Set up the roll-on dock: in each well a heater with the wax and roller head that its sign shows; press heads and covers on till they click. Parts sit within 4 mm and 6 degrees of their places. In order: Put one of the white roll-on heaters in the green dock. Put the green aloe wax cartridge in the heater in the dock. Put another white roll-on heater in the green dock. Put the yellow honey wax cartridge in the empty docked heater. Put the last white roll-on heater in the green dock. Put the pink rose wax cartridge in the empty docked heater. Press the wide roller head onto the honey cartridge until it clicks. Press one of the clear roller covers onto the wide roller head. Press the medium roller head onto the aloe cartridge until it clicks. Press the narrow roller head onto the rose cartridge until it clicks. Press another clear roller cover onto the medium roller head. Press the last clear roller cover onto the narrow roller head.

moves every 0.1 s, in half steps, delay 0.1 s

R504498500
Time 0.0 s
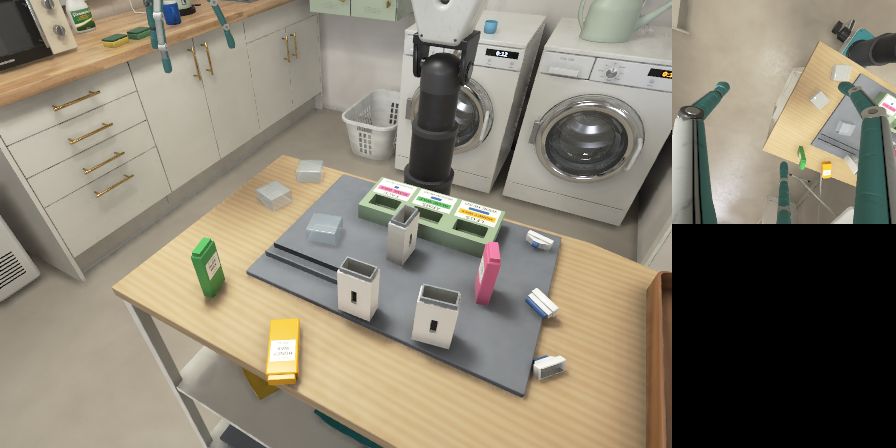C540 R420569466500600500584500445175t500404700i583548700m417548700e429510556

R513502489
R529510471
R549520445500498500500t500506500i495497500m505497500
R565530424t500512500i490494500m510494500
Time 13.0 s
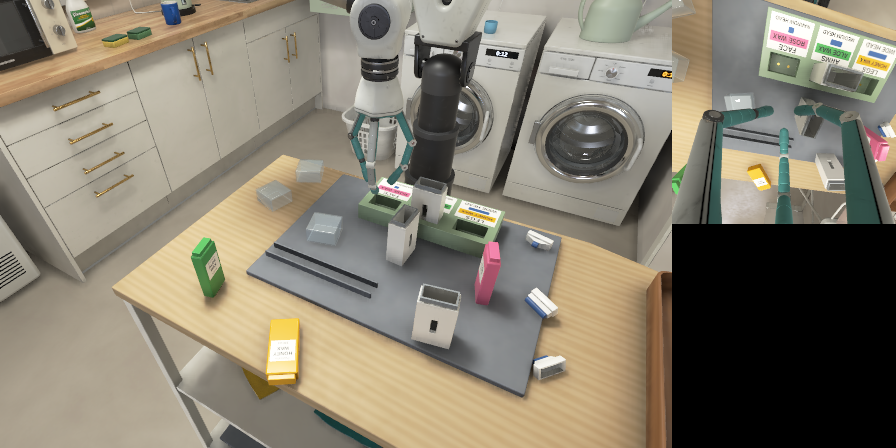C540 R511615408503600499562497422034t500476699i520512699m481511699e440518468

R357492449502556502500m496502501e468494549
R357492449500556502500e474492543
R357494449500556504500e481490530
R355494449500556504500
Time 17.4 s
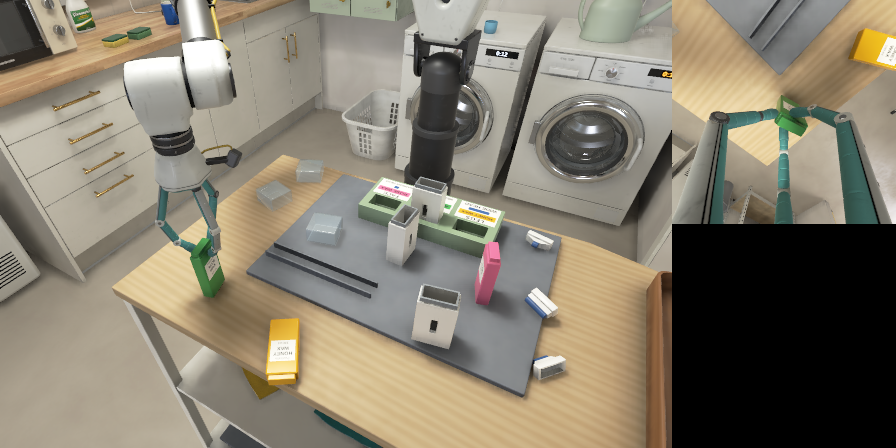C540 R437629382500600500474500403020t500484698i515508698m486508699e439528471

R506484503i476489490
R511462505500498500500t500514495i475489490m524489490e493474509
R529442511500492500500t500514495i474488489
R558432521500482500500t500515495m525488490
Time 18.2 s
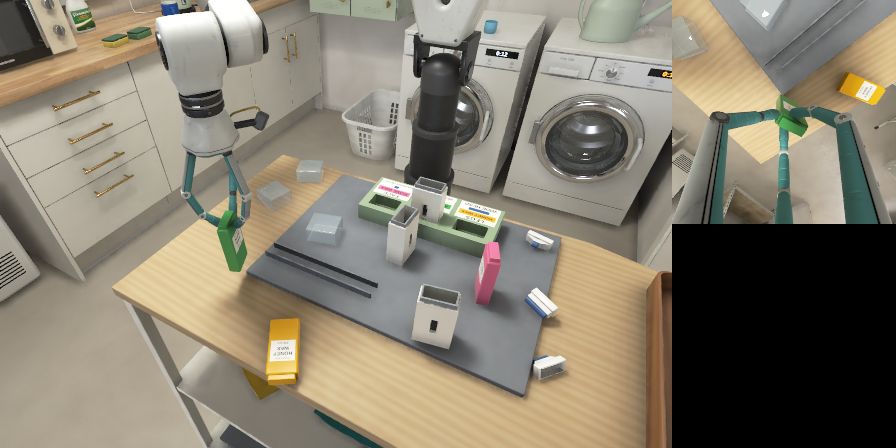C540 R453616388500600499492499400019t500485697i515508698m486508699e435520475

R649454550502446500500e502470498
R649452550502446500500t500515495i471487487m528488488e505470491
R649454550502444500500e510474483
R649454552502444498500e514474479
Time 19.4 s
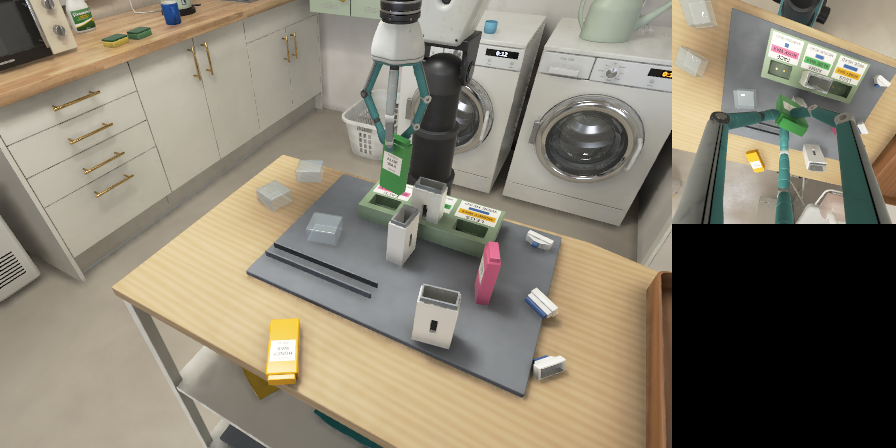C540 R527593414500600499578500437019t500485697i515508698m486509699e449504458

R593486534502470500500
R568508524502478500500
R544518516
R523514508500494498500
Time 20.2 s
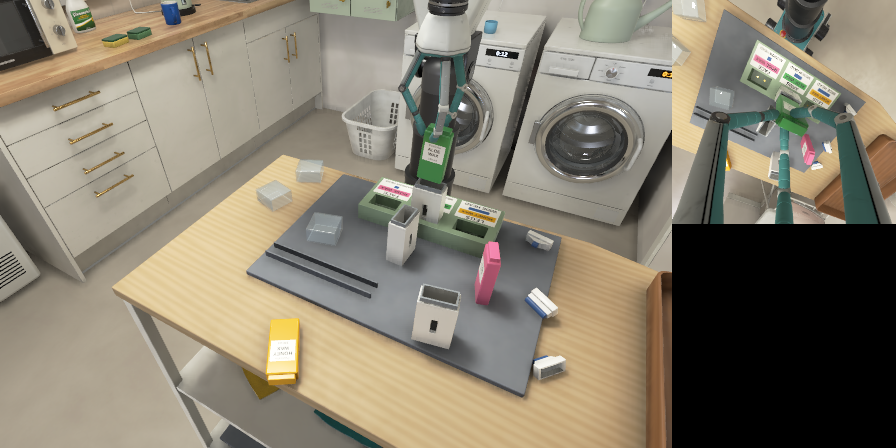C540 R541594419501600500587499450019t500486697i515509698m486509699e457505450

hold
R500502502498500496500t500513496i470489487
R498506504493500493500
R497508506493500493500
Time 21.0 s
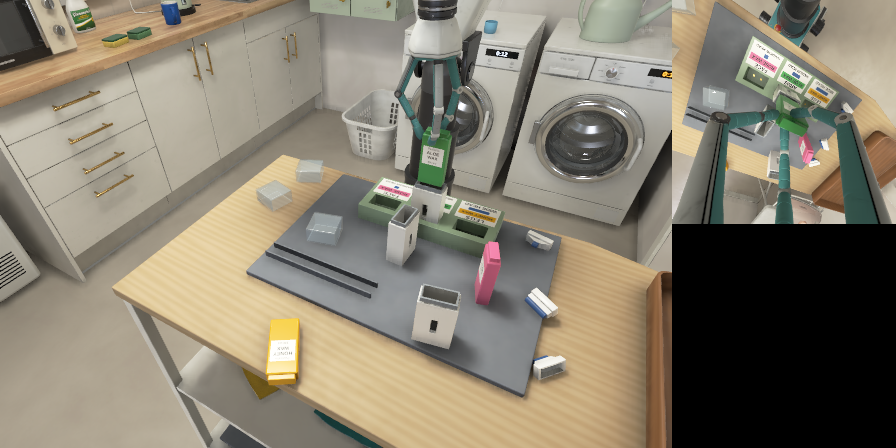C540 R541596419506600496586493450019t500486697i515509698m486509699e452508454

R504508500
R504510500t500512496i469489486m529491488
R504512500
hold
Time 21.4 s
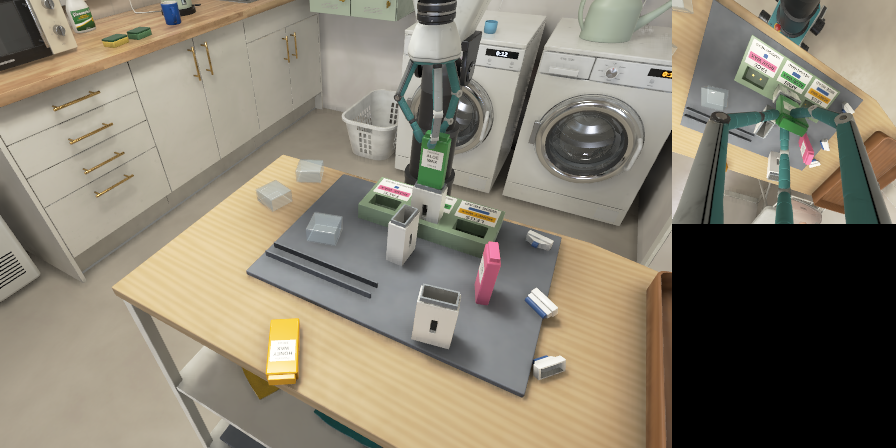C540 R541598419506600496586493450019t500486697i514509698m486509699e452509454

hold
hold
hold
R502526502
R502554502
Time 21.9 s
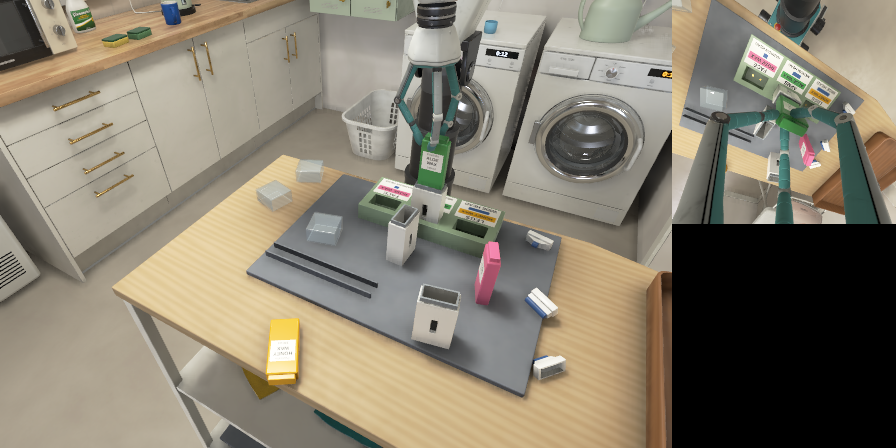C540 R541599419506600496586493450019t500486697i514509698m486509699e452510454

R504574502t500511497m529491489
R504576500
R504566500e502538498
R504554502i468489486m530491488
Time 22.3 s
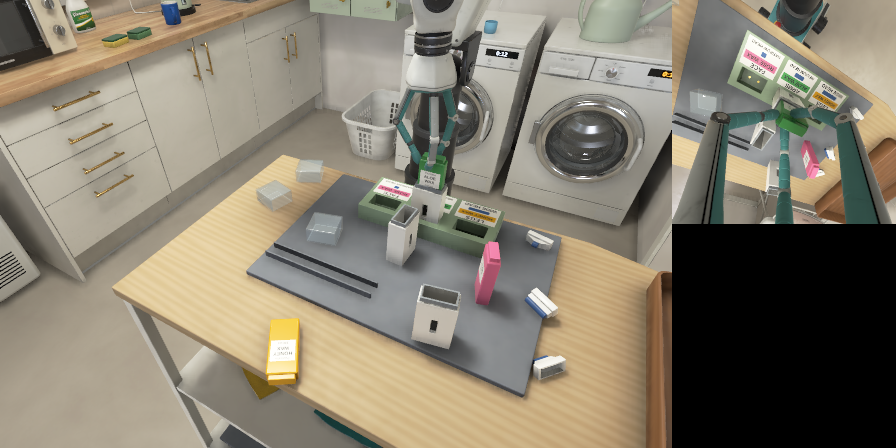C540 R541611419506600496586493450019t500486697i514509698m486509699e453517453

R504538502
R502528502t500508498i476491490m523492492
Rt500503499i492497497m508498498
Rt500499500i501500500m499500500
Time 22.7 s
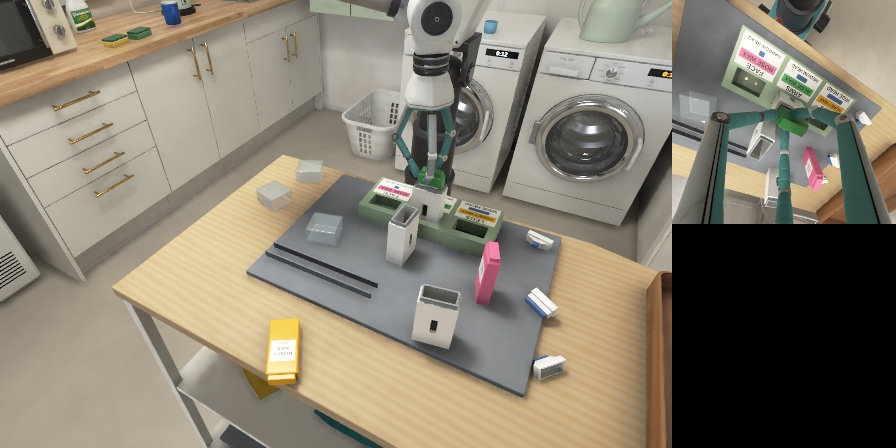C540 R541618419506600496586493450020t500485698i515510698m485510699e454522452

Rt500499500i501501500m499501500
Rt500498500i501501500m499501500
Rt500497500i501501500m499501500
Rt500496500i503502500m497502500
hold
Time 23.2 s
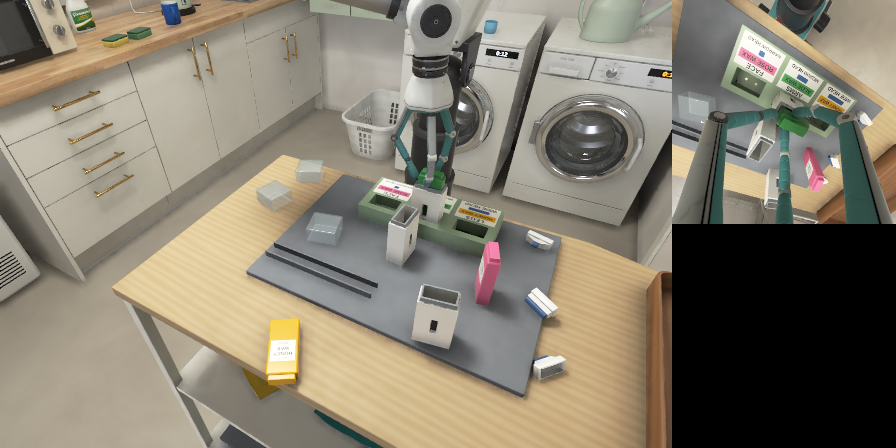C540 R541618419506600496586493450027t500482698i518511699m483511699e453522452

hold
Rt500497501i501500500m498501500
Rt500496501m498500500
Rt500496501i501500501
hold
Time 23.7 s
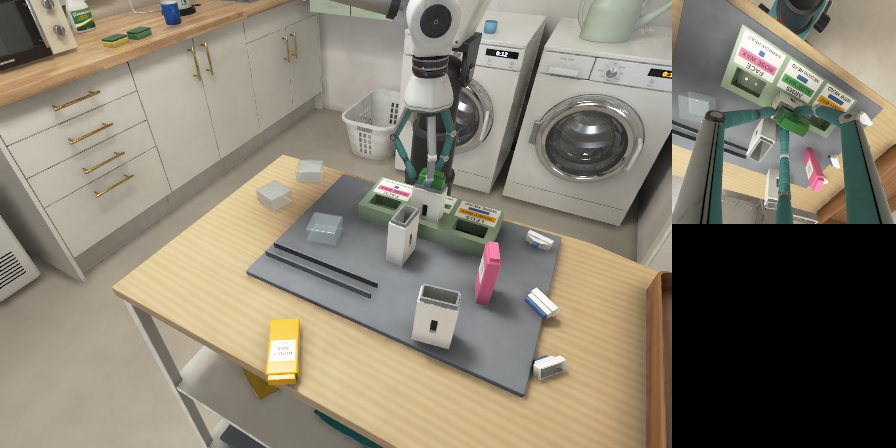C540 R541618419506600496586493450034t500477699i520512699m479513700e453522452

Ri501500501
Rt500499501
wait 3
R502476500
R499452494t500498500i502501500m498501500
R498432474500498502500t500492500i507504500m493504500
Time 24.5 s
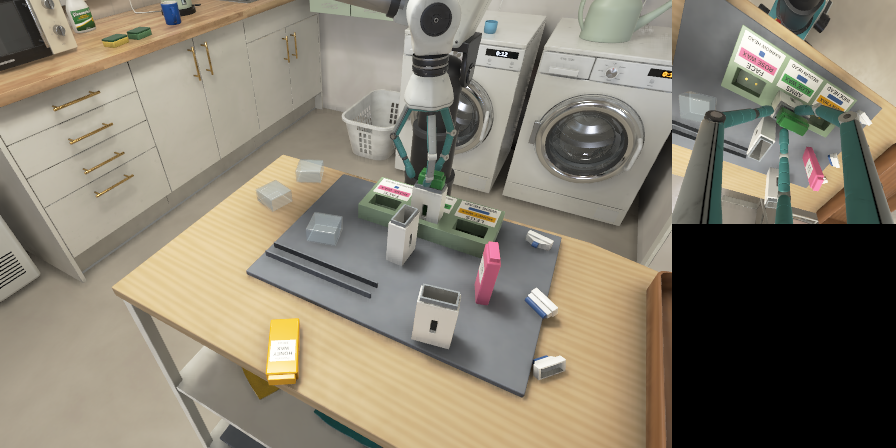C540 R541616419506600496586493450037t500475700i521513700m479512700e453522452

R495426446500496502500t500491500i508505500m492505500
R494432410500494502500
R493440384502492504500
R492444366502490504500m499500500
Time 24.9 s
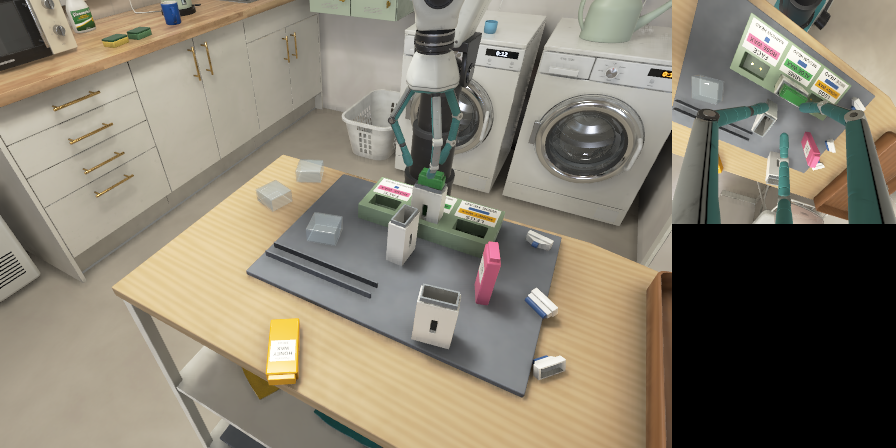C540 R539604407505600496588494453055t500466700i529517700m471517700e456513450

R491446360502488504500
R491446356502488504500e558474458
R491448356500488504500e566478456
R491448358500488504500e578482451
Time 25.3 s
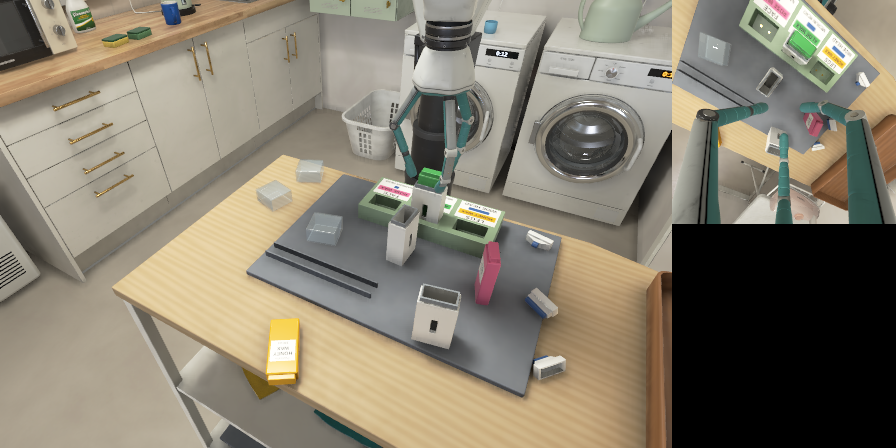C540 R537595383503600499591497459056t500466700i529517700m470517700e466508443

R491450362500488504500e582492452
R492452370500490504500e588494454
R491456380500492504500e590498457
R492462396500494504500e589500464
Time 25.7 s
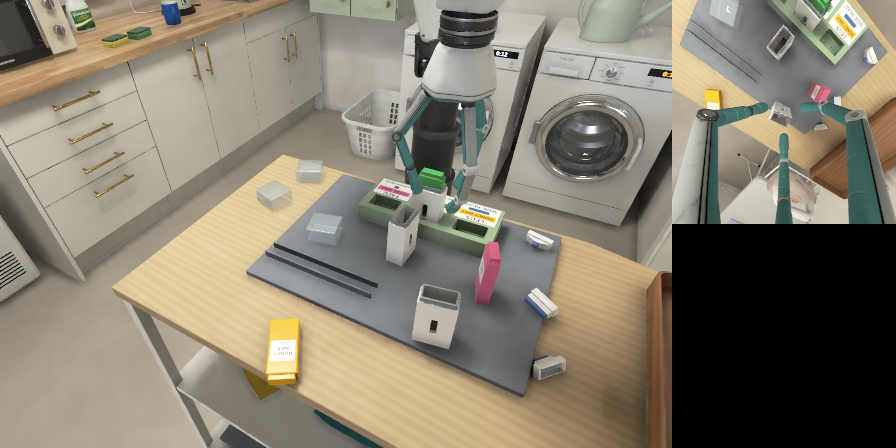C540 R535587361502600500594499465056t500466700i529517700m470517700e480507435

R494466414500494502500e583502468
R497478444498496502500e556502481
Re529498491
hold
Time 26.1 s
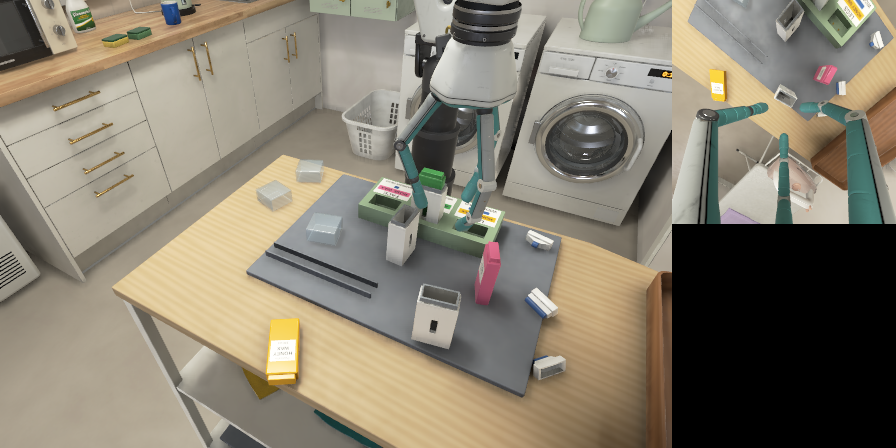C540 R534584349501600501595500468056t500466700i529517700m470517700e491507431

hold
hold
hold
hold
hold
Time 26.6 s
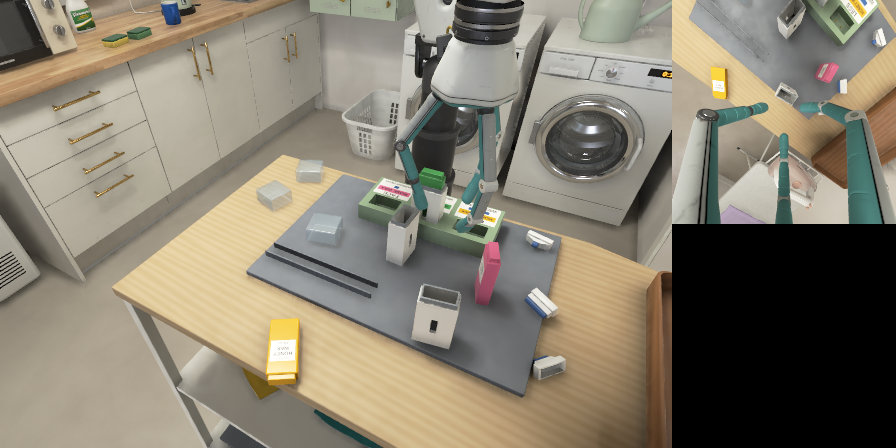C540 R534583349500600500595500467056t500466700i529517700m470517700e491507431

R502504502e502532496
R502518502e500562496
R502536502e499594494
R502550500e502604496
R502558500e504608496
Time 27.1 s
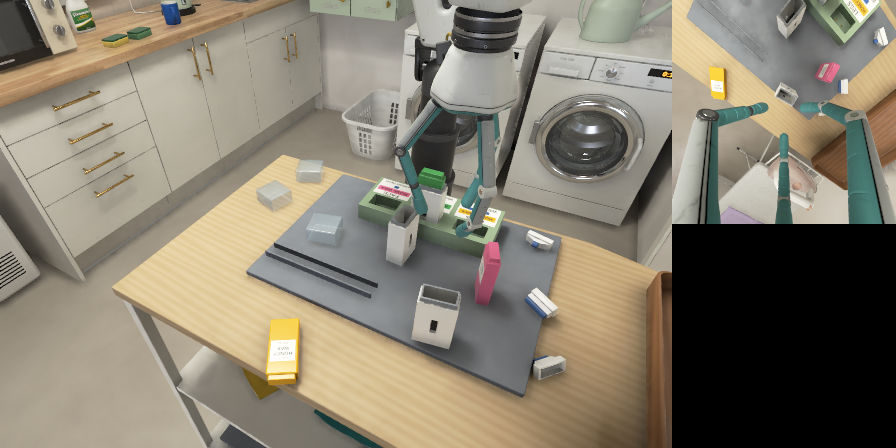C540 R534587349500600500595500467056t500466700i529517700m470517700e490519431

R502562502e506604497
R502552502e506586497
R502548502e506576497
R502544502e504568498
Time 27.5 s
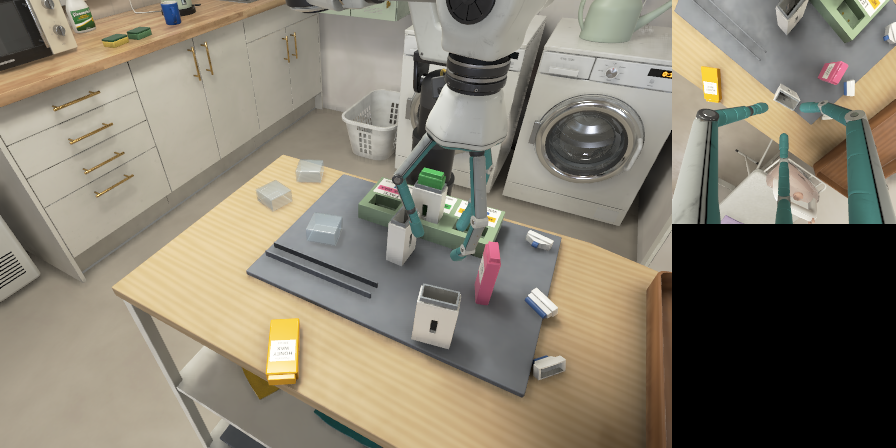C540 R534597349501600500595500467056t500466700i529517700m470517700e491534431

R502550502e506576497
R502550502e506574497
R502546502e506568495
R502544502e506566495
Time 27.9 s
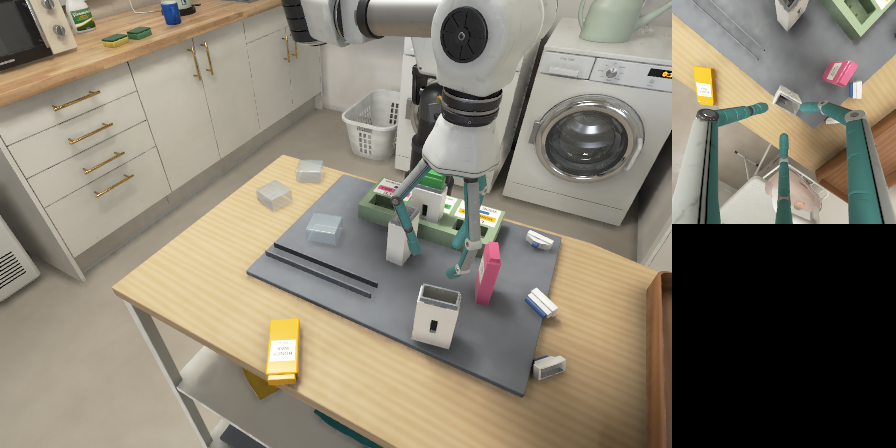C540 R534606349500600500595500467056t500466700i529517700m470517700e491546430

R504546502e506568495
R502548502e507574493
R502548502e508576495
R502542502e508574495
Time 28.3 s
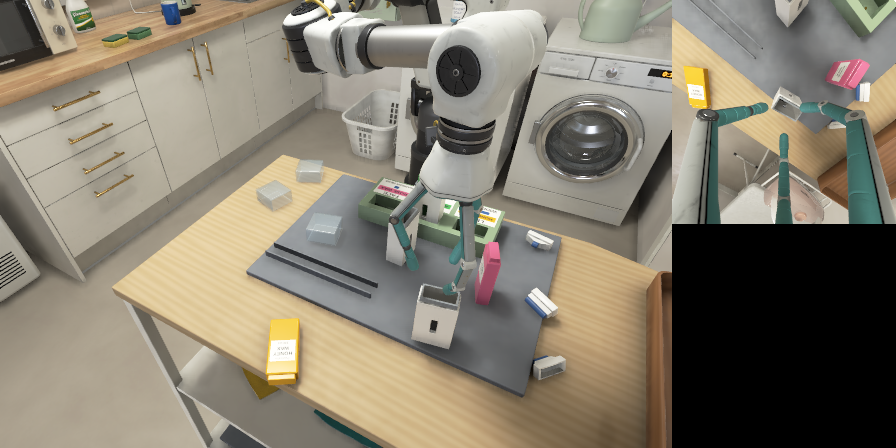C540 R534614349500600500595500467056t500466700i529517700m470517700e492558430

R502528502e509566493
Re510546495
hold
R502498502
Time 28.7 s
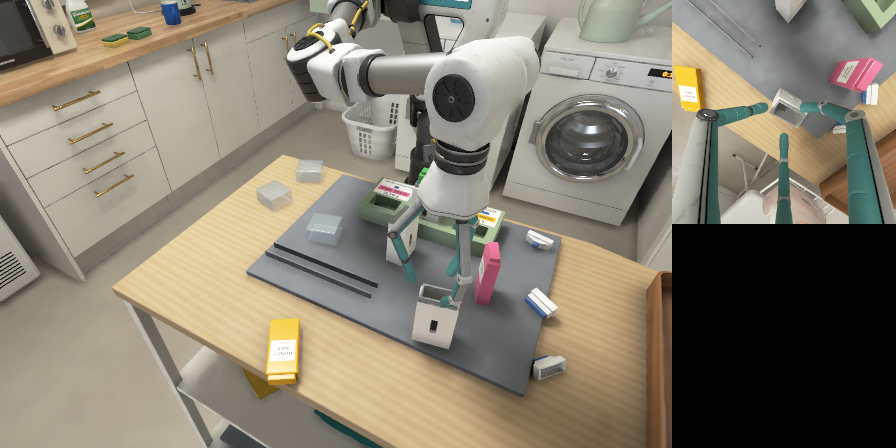C540 R534618349500600500595500468056t500466700i529517700m470517700e492566429

hold
hold
hold
R502520502e496500500
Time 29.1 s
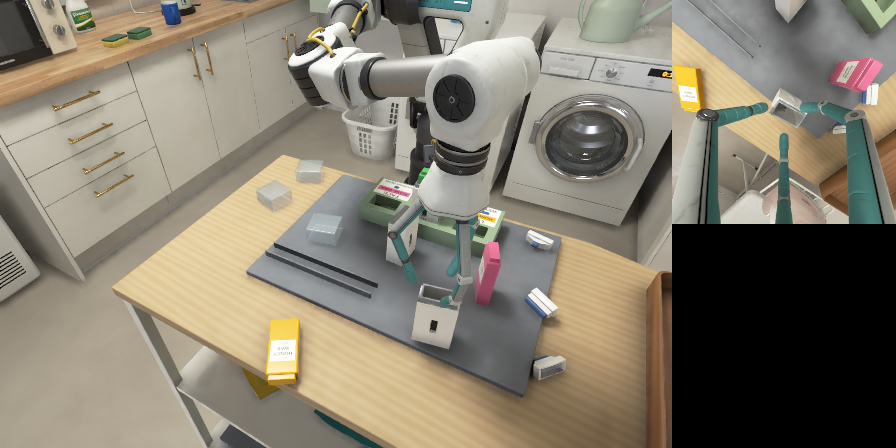C540 R534618349500600500595500468056t500466700i529517700m470517700e493567429

R502538502e488498503
R502548502e486494503
R502546500e488494503
R502538502e492496501
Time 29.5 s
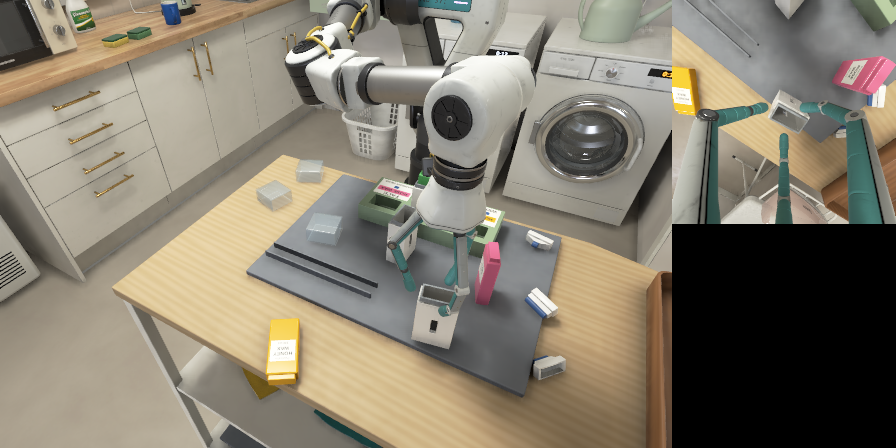C540 R534625349500600500595500467056t500466700i529517700m470517700e491567429

R502528502500502500500
R500516502
hold
hold
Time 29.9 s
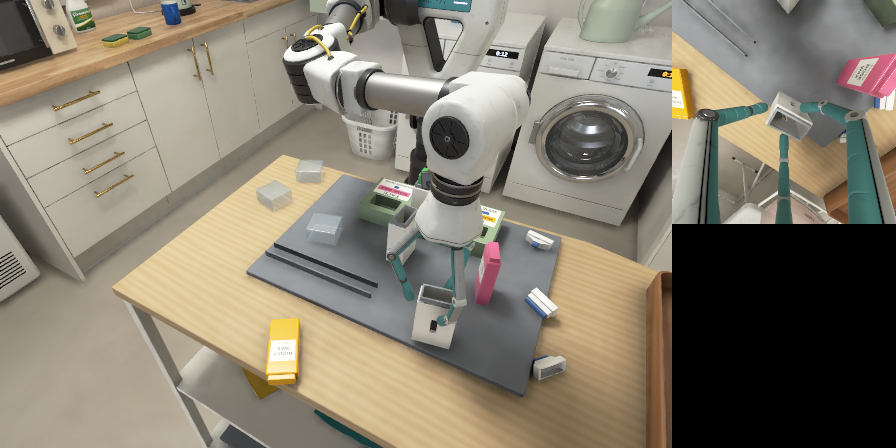C540 R534629349500600500594500467056t500466700i529517700m470517700e490567430

Rt500503500i497498500m503499500
Rt500509500i492495500m507496500
Rt500503499i496497499m503498499
Rt500510498i487492497m513493497
Rt500504500i497498500m503498500
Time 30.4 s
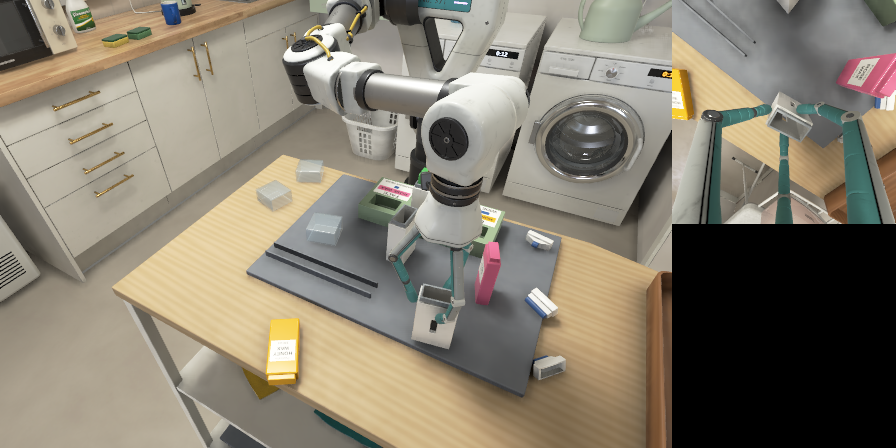C540 R534629349500600500594500467044t500471699i524514699m475514699e490567430

Rt500499501i501501501m499501501
Rt500506498i490495497m508495498
Rt500515495i478488492m520489493
Rt500521493i472484489m527484490
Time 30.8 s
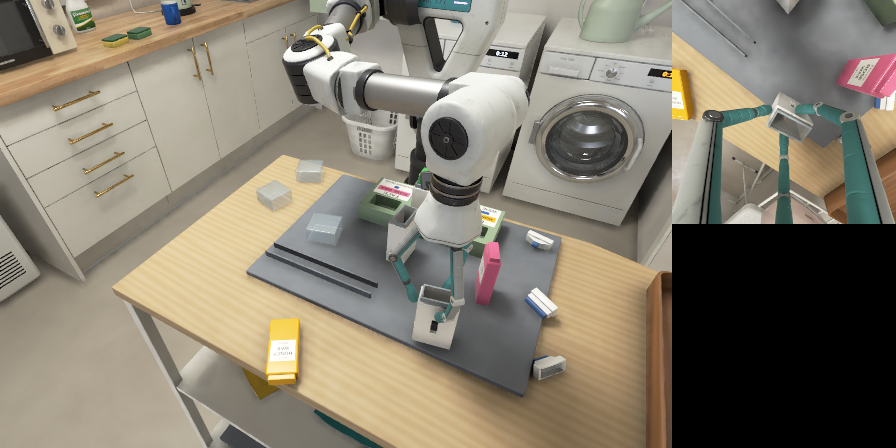C540 R534629349500600500594500467039t500474699i522512699m477513699e490567430

Rm527486490
Rt500517495
Rt500515496i473488490m527488490
Ri472488490
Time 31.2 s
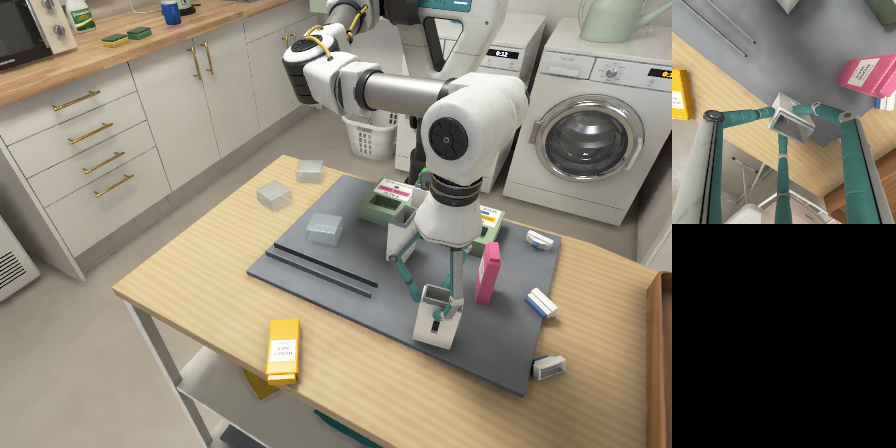C540 R534629349500600500594500467033t500478697i521510699m478511698e490567430

hold
hold
R502472504t500514496i472488490m528489490
R505444506
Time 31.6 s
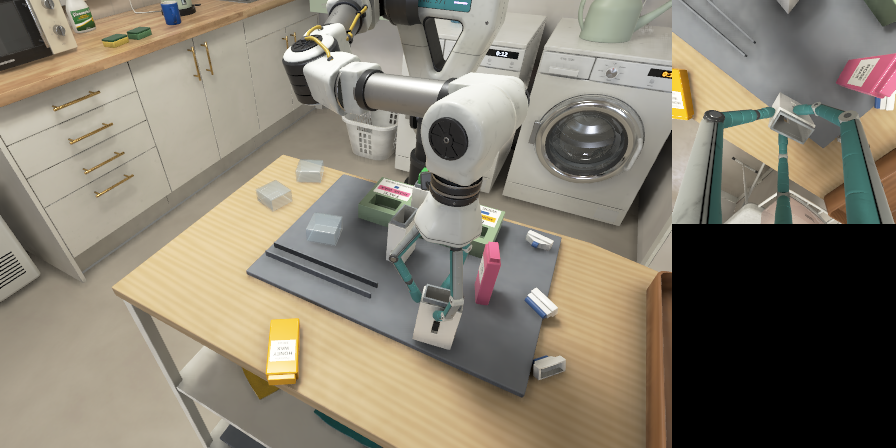C540 R534629349500600500594500467033t500479697i521511699m478511699e490567430

R509406515500502500500e488436497
R515382527i471489490e480406500
R524366546500504500500e469380507
R534362567500506500500m529490489e467376513
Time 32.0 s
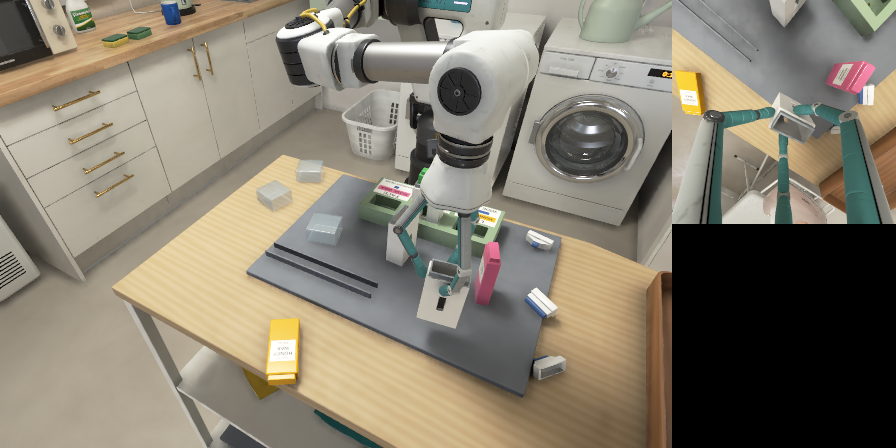C540 R536611353500600500594500466033t500479697i521511699m478511699e486554430

R549382596500508500500e456392524
R561410621502510500500
R569448640502512500500t500513496i470489489
R574476650502514498500e462458524
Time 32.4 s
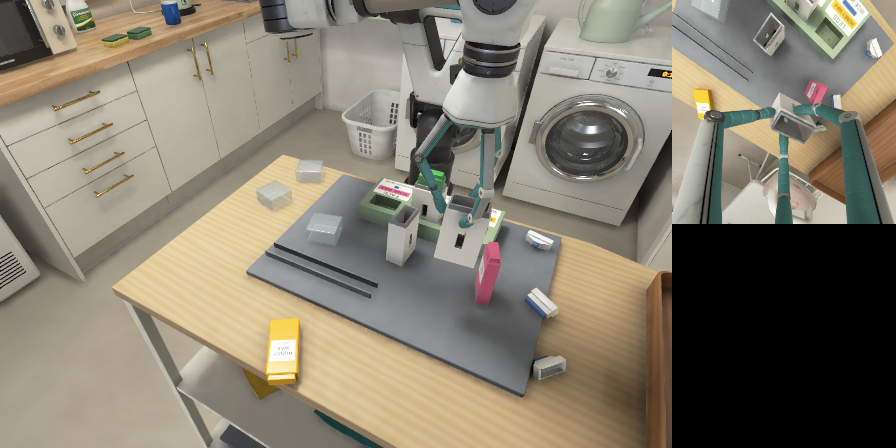C540 R545595370500600499592500461033t500479697i521511699m479512699e479539433

R576494654502514498500e472464519
R576506652502514498500t500512497i469490489m530490489e481472514
R571532640504514500500
R563556619502512500500
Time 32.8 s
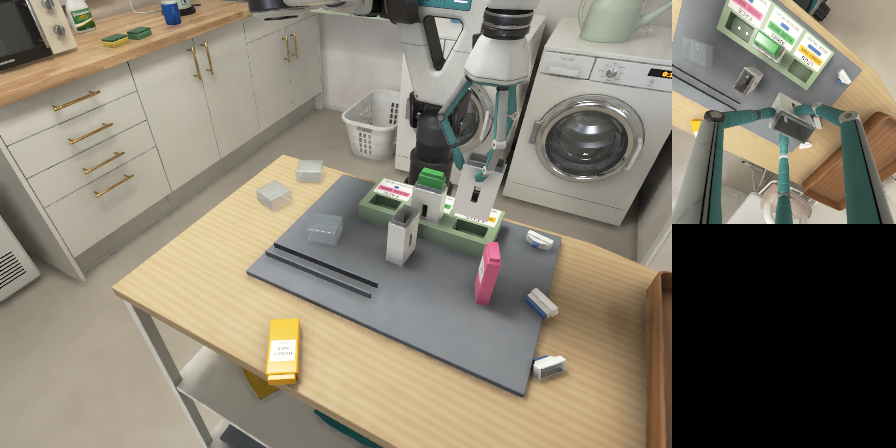C540 R557595395500600499588500453033t500480697i521512699m479512699e475534436

R546582584
R529594550502504498500
R514592523
R507576509
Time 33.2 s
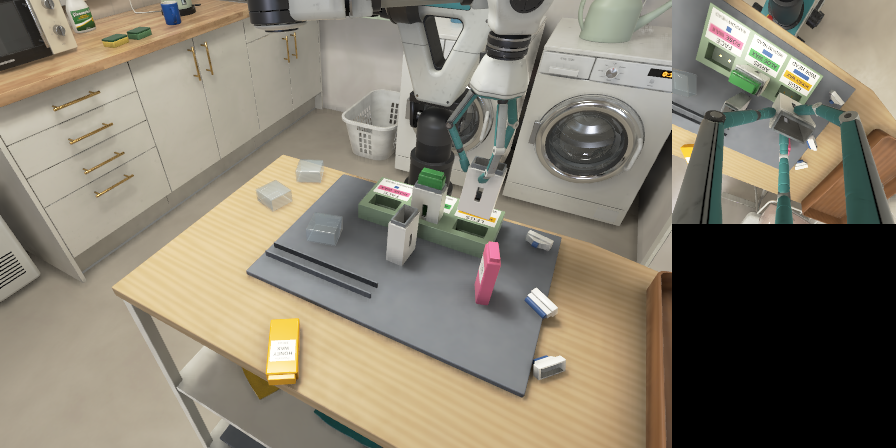C540 R562608406500600500587500450033t500480697i521512699m479512699e475539435

R504548504t500511497i469491489m530491489
hold
hold
hold
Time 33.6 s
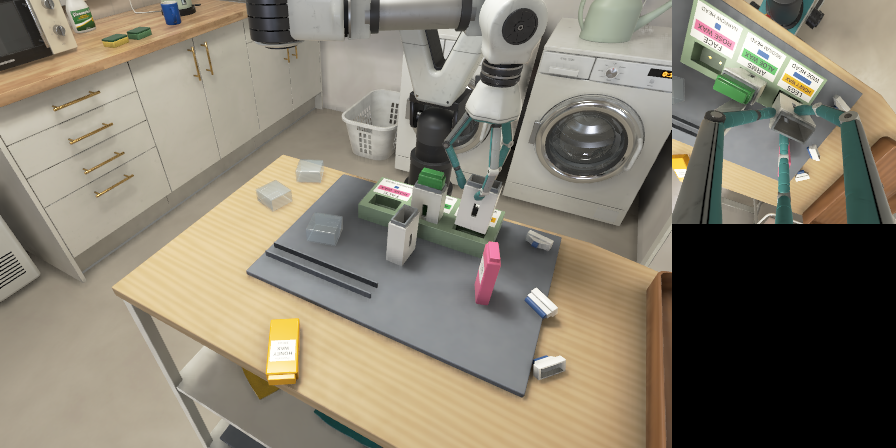C540 R562616406500600500587500450033t500480697i521512699m479513699e475545435

Rt500510497i470491489
hold
R502500502
R500504504498500496500t500509498i469491489
R499508506
R497508506497500494500
R496508504t500509498i469492489m531492489
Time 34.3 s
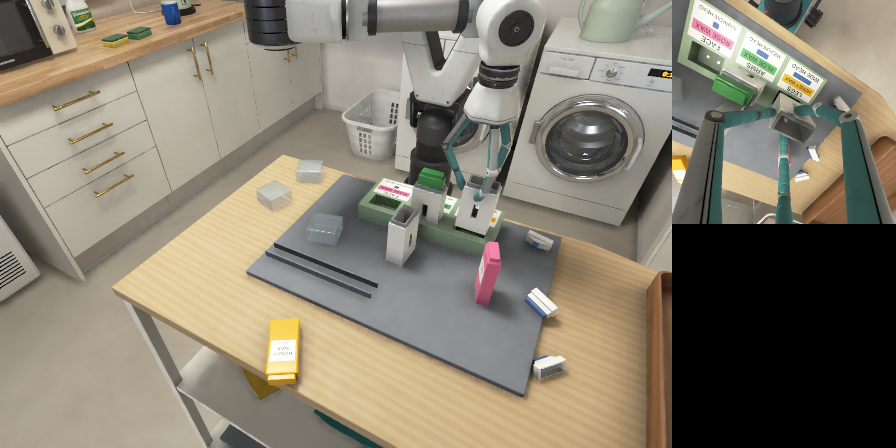C540 R562618407502600499587498450034t500480697i521512699m478512699e473546436

R498506502
R502508502t500508498
R504508502
R504510502m531492489
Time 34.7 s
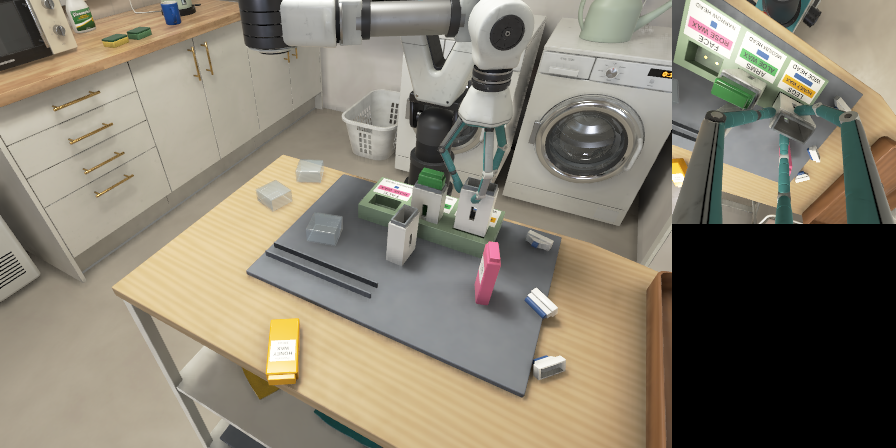C540 R561619407504600499587496450034t500480698i521512699m479513699e472547436

R504510502
R502510502
Rt500507498
Ri468493489m531493489
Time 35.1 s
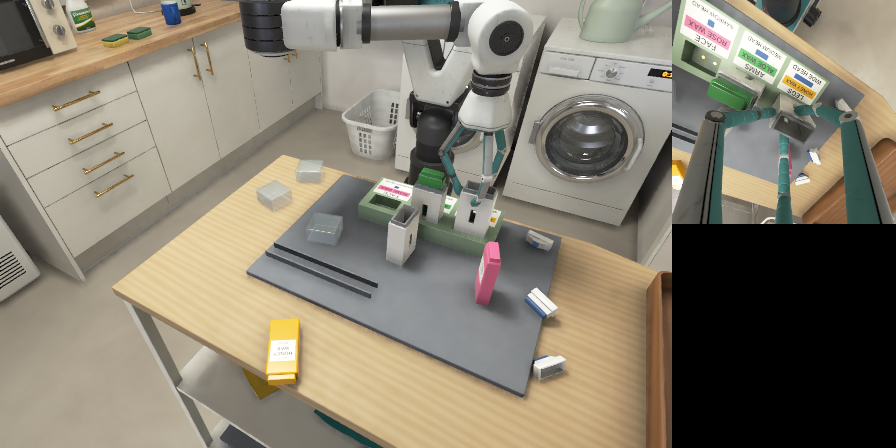C540 R561621407503600499587496450034t500480698i521512699m479513699e472549436

hold
hold
R504510500
R504522500m532493489
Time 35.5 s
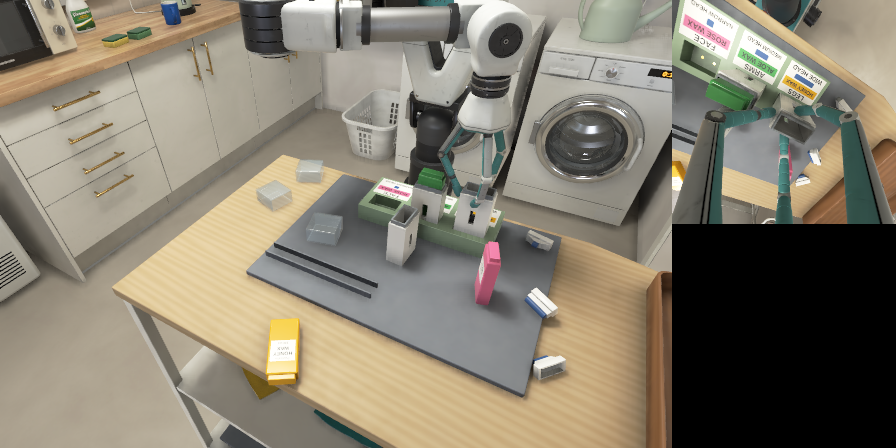C540 R561621407503600499587496450034t500480698i521513699m478513699e472549436

R504526500t500506499
R502522500t500505499i477492492m523492492
R502512502t500502500i492498498m508498498
Rt500500499i500501500m500501500
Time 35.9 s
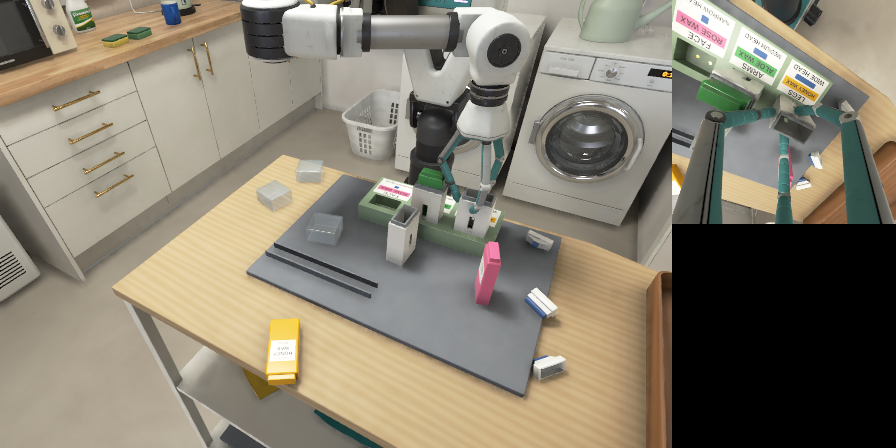C540 R561626407503600499587497450034t500479698i521512699m478512699e472551436

Rt500499500i501501500m499501500
Rt500498500i501501500m499501500
Rt500497500i501501500m499501500
Rt500492500i504503500m496503500
Rt500490501i505503500m494504500
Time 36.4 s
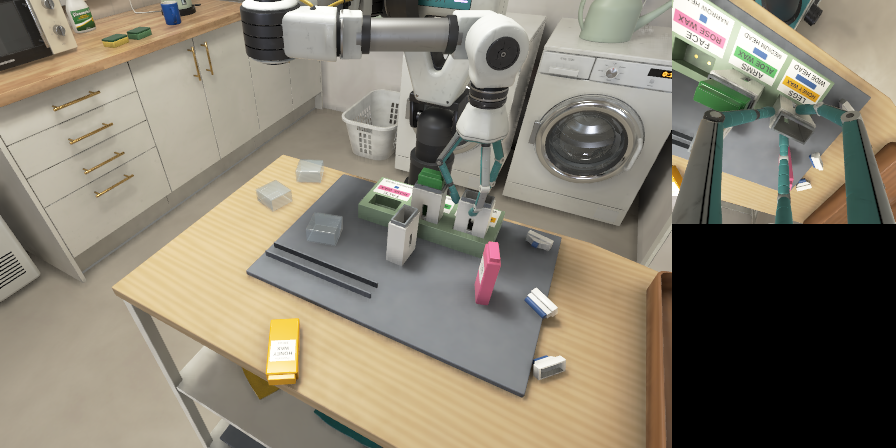C540 R561626407503600499587496450039t500477698i524514699m476514699e472551436

Rt500489501m496502500
Rt500491502
hold
Rt500496501
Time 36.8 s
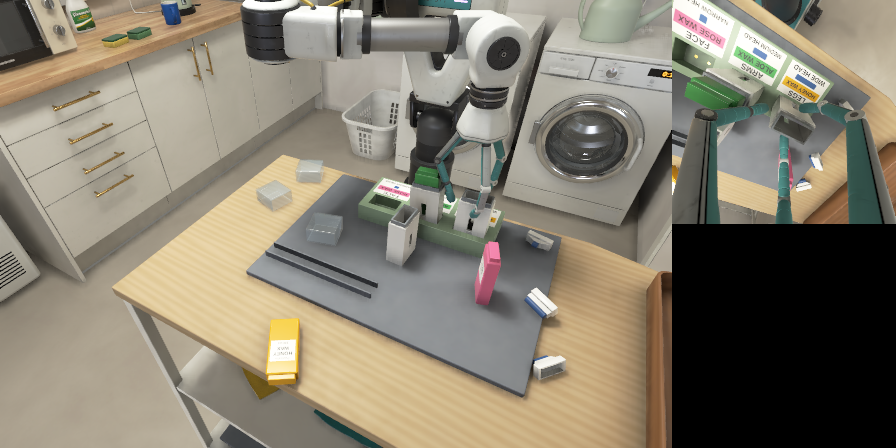C540 R562626407503600499587497450055t500465699i528517699m471517699e472551436

Rt500498501
Rt500499501
Rm501500501
Rt500501500
hold
Rt500501500
Rt500501500
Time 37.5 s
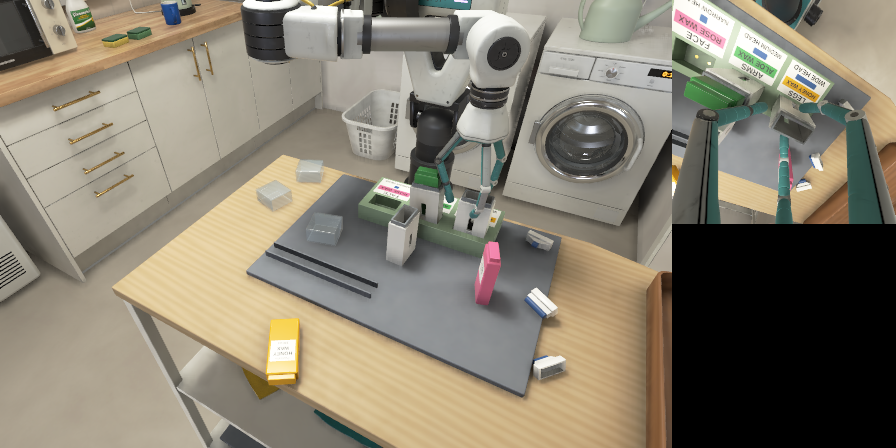C540 R561626407503600499587497450055t500465700i528517699m471517700e472551436

hold
Rt500500499
R502486498
R502462496500498500500
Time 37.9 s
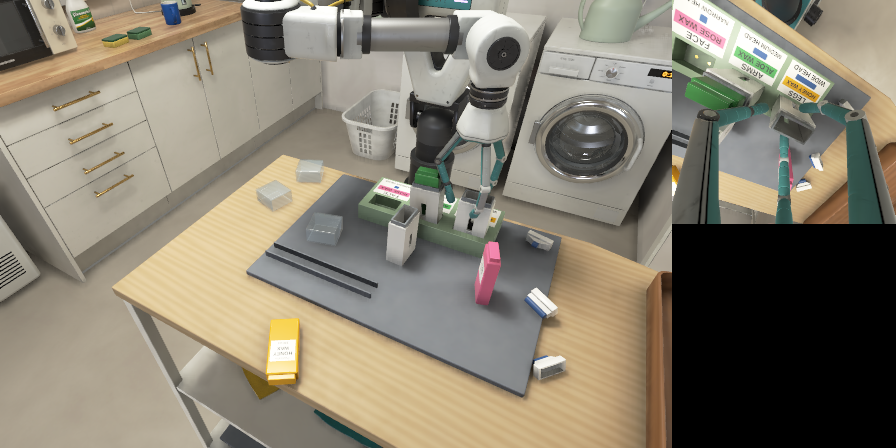C540 R561626407503600499587497450053t500467700i528517699m472517700e472551436

R498442476498486500500t500494500i505503500m495502500
R491434447498470498500t500489500i508505500m492504499
R480442411494452497500t500491500
R465462381494436497500t500497500m496503500
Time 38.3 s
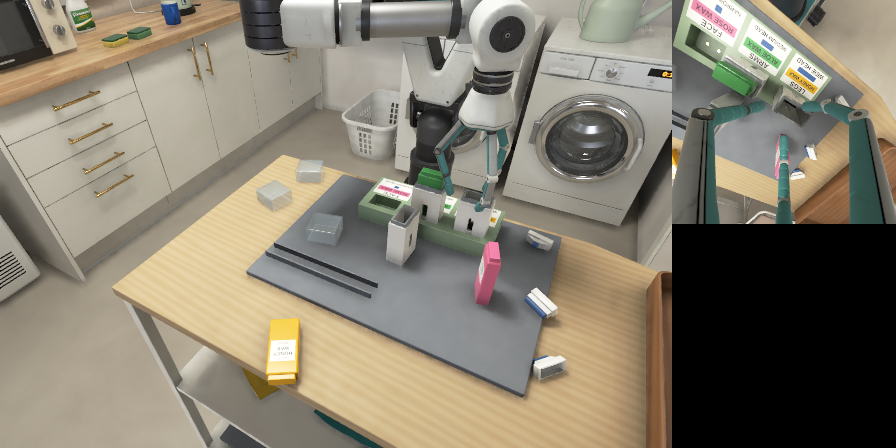C540 R560616400505600498593495463070t500457699i535521699m465520699e472547436

R451482362490424497500
R438498355488418499500e502510498
R427506358486416499500e498512500
R415512365484416501500e500514498
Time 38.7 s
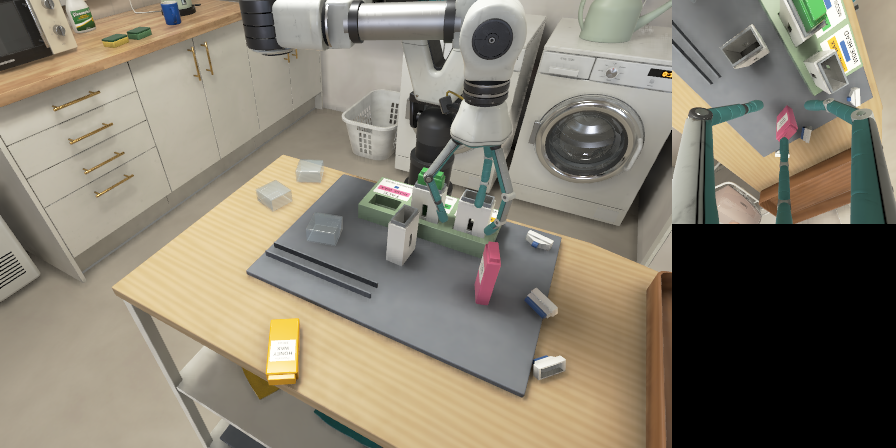C540 R550614376508600496599492507072t500458699i536521699m463522700e472548436

R404514374482418504500e496516500
R395518383482418506500e494516503
R385522390483420510500e496516502
R380524399483420512500e498516502
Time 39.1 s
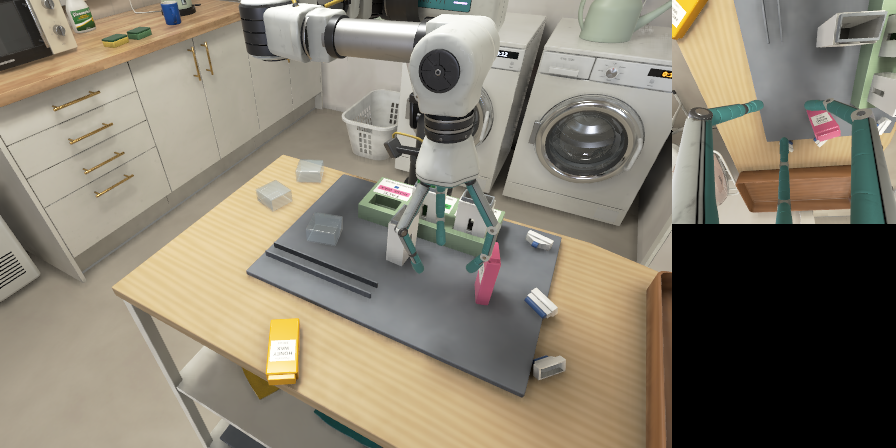C540 R533617355510599491586496551072t500458699i536521699m463522700e472550436

R373526409483422514500e498516500
R368528420485422515500e498514502
R361532433485424515500e494516501
R358534443488424517500
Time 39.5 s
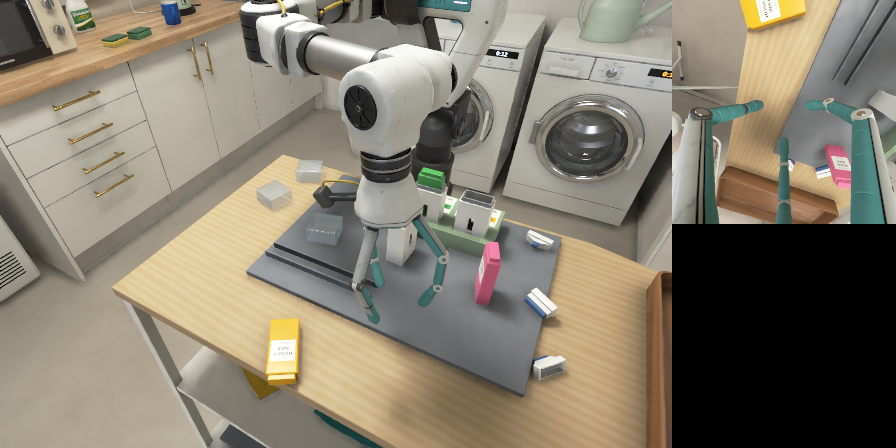C540 R514622342508599487559505580072t500458699i536521699m463522700e472552436

R357536453488426519500
R360538465490430521500
R373542474492438519500
R392546484496448516500
